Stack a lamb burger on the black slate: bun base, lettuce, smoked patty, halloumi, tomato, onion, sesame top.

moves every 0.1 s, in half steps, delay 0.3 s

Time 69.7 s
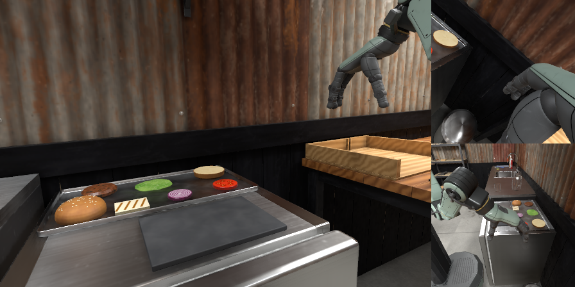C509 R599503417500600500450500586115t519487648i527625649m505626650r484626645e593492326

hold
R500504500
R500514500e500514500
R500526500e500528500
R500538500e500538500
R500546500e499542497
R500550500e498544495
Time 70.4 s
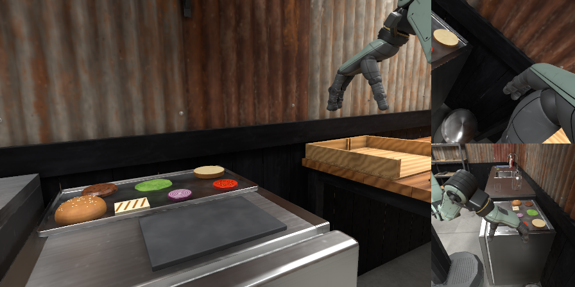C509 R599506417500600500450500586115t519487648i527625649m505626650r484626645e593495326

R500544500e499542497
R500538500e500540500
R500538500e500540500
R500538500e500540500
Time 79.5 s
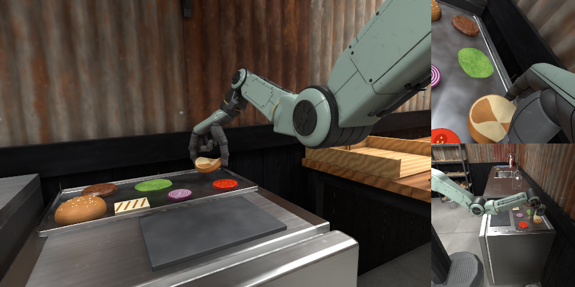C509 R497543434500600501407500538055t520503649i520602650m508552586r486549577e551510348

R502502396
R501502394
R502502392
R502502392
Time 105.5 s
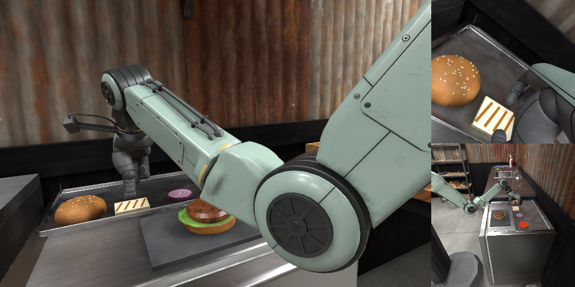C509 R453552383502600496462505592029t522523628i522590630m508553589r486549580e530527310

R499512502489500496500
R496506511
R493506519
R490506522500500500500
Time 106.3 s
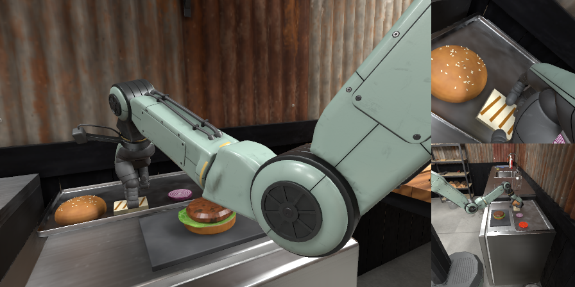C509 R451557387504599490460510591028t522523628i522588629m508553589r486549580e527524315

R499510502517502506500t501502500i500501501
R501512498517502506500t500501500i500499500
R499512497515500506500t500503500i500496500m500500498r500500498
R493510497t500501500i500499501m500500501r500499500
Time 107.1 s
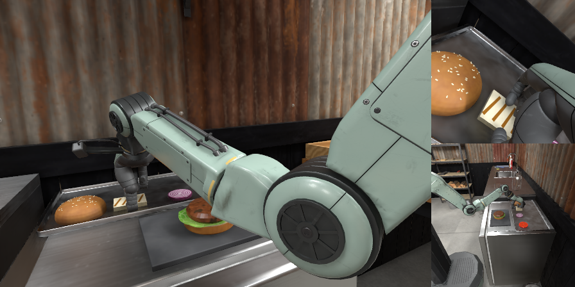C509 R448558392497600507460493591025t522525628i522586629m508552589r486548579e530528310

hold
hold
R499512497494498498500t500504500i500498501
R500516496491498497500t500501500i500499501
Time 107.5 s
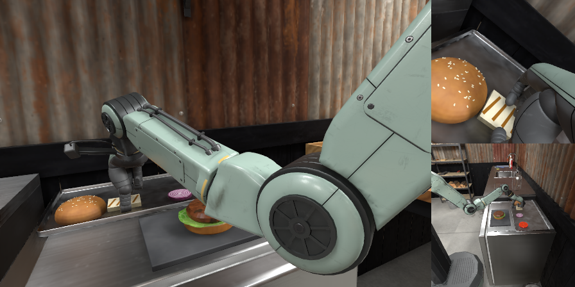C509 R446558391497600507460492591026t522525628i522587629m508553589r486548580e529527310

R501518496491500495500t500504499i500497500m500500498r500500498
R501520496493500495500t500502500i500501501m499500500r500500501
Rt500501500i500500501r500500501
R502518494493500495500t500503500i500497501m500500499r500500499
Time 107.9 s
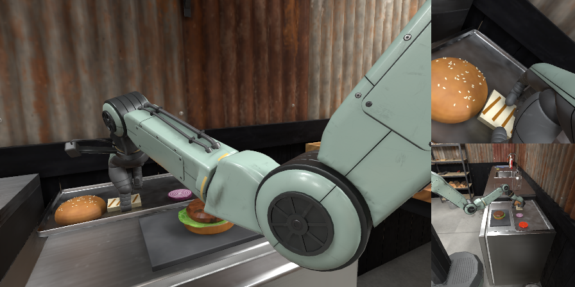C509 R446558391497600504459495591024t522526629i522586629m508553589r486548580e528526312

R501516496482500491500t501506498i501494500m501500496r500500496
R499512497471500485500t501507498i501493500
R501508496466500483500m500500496r500500496
R503506493464500482500m500500496r500500497
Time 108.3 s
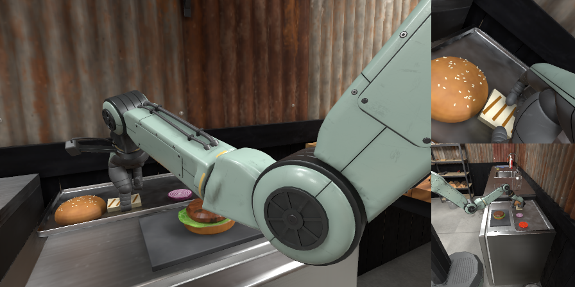C509 R446558390499600501459499591023t522527629i523586628m508553588r486548579e527524314

R503504491464498482500t500506499i500495501m500500496r500500497
R505502491468498484500t500506499m500500496r500501497
R504506495478500490500t500507498i500496501m500500496r500501497
Ri500497501r500501497
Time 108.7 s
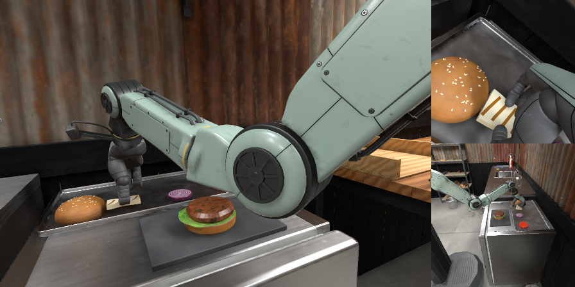C509 R446557389509597478460524589019t522529628i523582627m508553583r487548574e519514324

R501506496t500496501i499506504m500500510r500499508
Ri498509505r500498508
Ri498510505m500500508r500499507
Ri498509505m500500503r500500503
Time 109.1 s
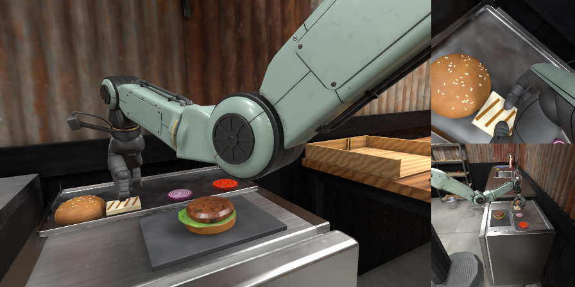C509 R447556388514593467462536585010t523536627i524576627m508553579r486550571e517510327

Ri498509504m500500501
R499502502500500500500i498509504
Ri498510504
hold
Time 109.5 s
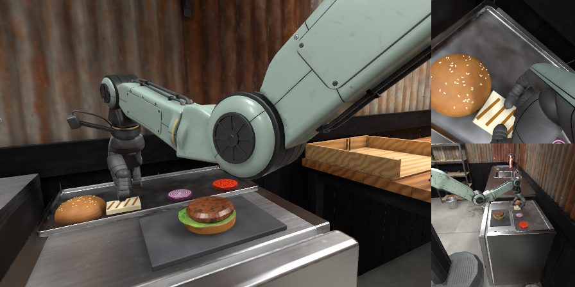C509 R447555388514593467461536585017t522530628i523580629m508552589r487548580e517510327

hold
hold
R498512506506500500500t500497500i499509502
R498514512514502503500t500498500
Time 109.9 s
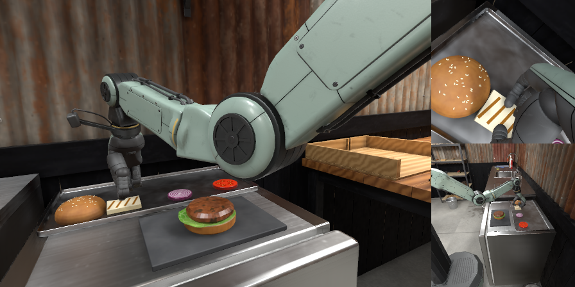C509 R447555388514594468461535585019t522529628i522584631m508552590r487548580e517510327

R498514510519502507500t499495500i498512502
R498514506521500508500t500498500i499510502
R499510502521500508500t499496500i498512501
R503506499519500507500t500497500
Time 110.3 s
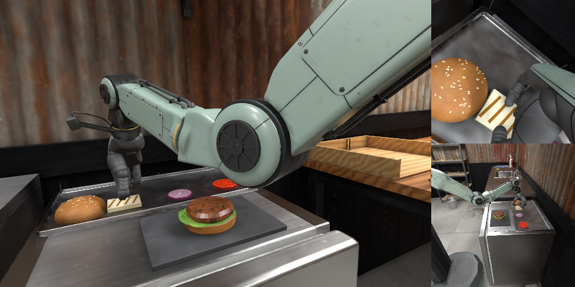C509 R446555390510597477460525588024t522527628i522587630m508552590r487548580e519513324

R503502497519500507500i499507501
R503500497518500509500i499502501
R500500500514500507500i500499501
R499498504511500504500i501493499
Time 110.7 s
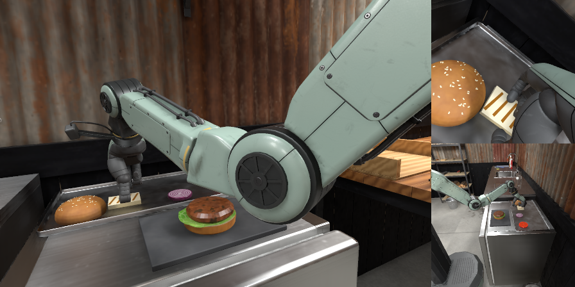C509 R446556391504600493459508591033t522523628i521598631m508552590r487548580e524521317

R499500504i501493498
Ri501494498
hold
Ri500499500
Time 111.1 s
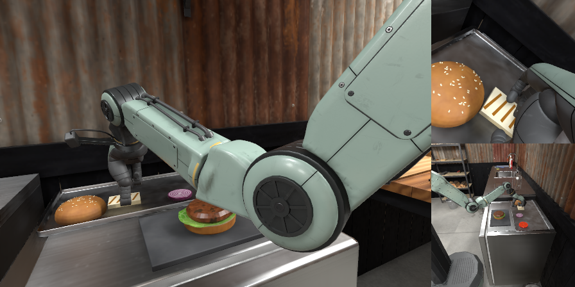C509 R446556392500600501459499591031t522523628i521593631m508552590r487548580e526524314

R499500502502502501500
R498502510509508505500
R497508518512514507500
R499514515506510502500
R500516504496502499500
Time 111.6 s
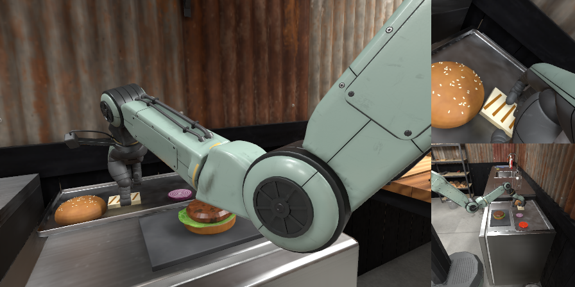C509 R445556392499600502460497592030t522522628i522590630m508552590r487548580e527524313

R499514502493500497500
R500516500491500497500t500502500i500498501
R501516498t500505500i500496501
R501518498i500496502
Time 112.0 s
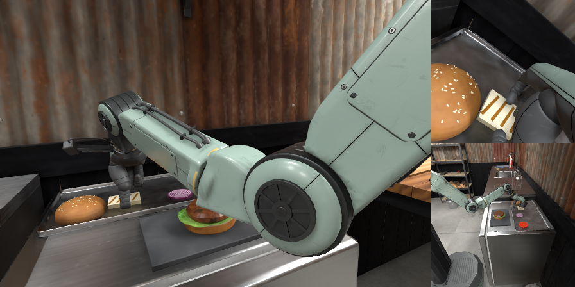C509 R445558395498600505465495594029t522522628i522590629m508552590r487548580e526523314

Rt501505500i500501502
R503516497495500496500
R501514496484500492500
R501510498471500487500t500500499i500499501r500500499
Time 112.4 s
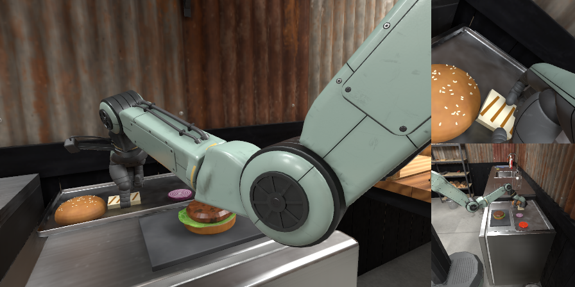C509 R445558395498600503466497594025t522525629i522587629m508552590r487548580e525523315

R503506499464500487500t500503499i500495501m500500497r500501497
R502506494463500486500t500506498i501493500m500499496r500500496
R503504491463498484500i501494500r500500496
R505502491467498486500t501507498i501495500m500500496r500500497
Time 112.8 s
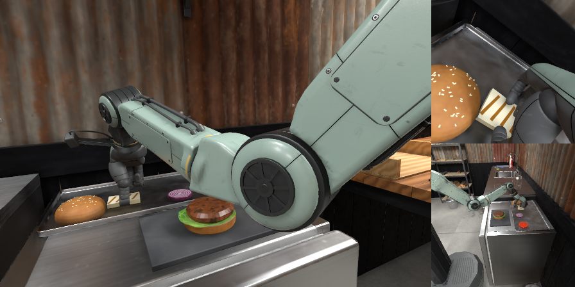C509 R445557395503599490466510594024t522527629i522588628m508552590r487548580e521516321

R504502495479500492500t500505499i500497501m500500496r500500497
R501504496t500504500i500498501m500500496r500500497
Rt499496502i499503503m500501506r500500506
Rt500495502i499505504
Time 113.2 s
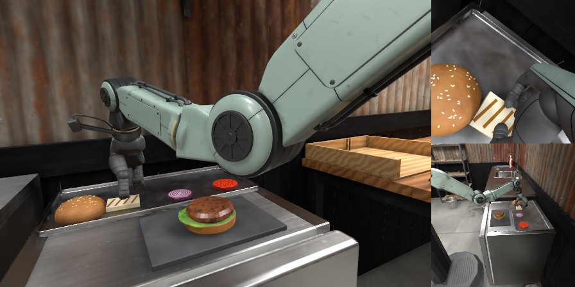C509 R446556393512594468468534588013t523533627i524580627m508552584r487548575e515506329

Ri499506504
Ri499505504r500500501
R499502502500500500500i499505503
Ri499506503
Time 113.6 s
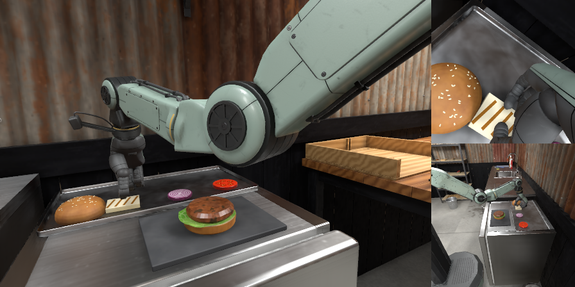C509 R446556393512593467468536588016t522531628i523579629m508552589r487548579e515506329

hold
Ri499505503
hold
R501506498502500501500t500498500i499508502
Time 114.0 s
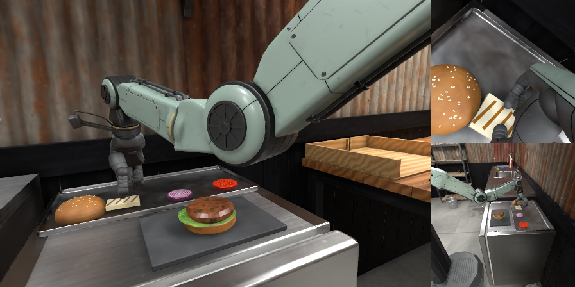C509 R446556393512594467468535588017t523531629i523581630m508553589r487548580e515506329

R501506496510504502500t500495500i498511502
R502508494519506505500t500498500i499508502
R502508494527502508500t499496500i498510501
R504510495531500509500t499494502i498512503
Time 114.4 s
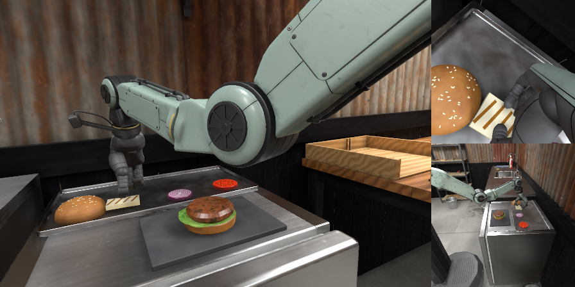C509 R446555393511595469468533589019t523529629i523583631m508553589r487548580e516508328

R503512497531500509500i498511503
R501514496527500508500i498508502
R501518496519500507500t500499500
R501520498513500505500i499503501
